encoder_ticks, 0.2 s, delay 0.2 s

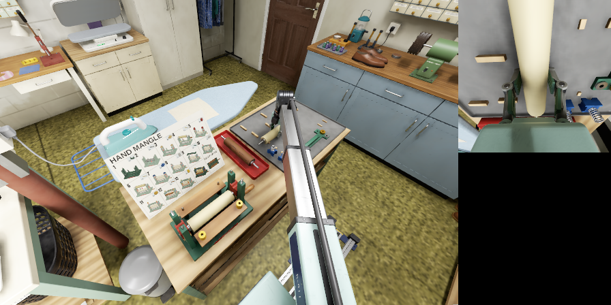R joints -45 89 234 234 0 -89 44, 706 654 31, 0 0 -100, 2 -100 0, 46. Torso joints 642. Base. Head 50 50. Camera 4 229 778, 41 49 -77, 77 -64 0
1537,3055,234,234,2048,1040,2544,46,642,0,0,2048,2618,2618

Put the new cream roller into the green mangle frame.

1537,3081,233,233,2048,1016,2545,19,643,0,0,2048,2618,2617
